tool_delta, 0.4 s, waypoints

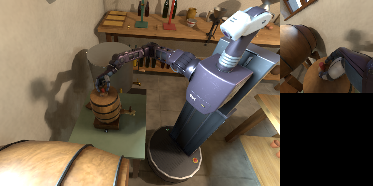R -177 553 514, 12 57 -81, -99 2 -13, 19, tips 13 18 104, 13 61 105, 5 37 60, -8 34 52, -18 34 48. Base. Camera 841, 4 74 67, 100 -5 0

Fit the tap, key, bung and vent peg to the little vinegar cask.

R522492487500500500501t500500500i500500500m499500501r500500504l500500500 B500500500
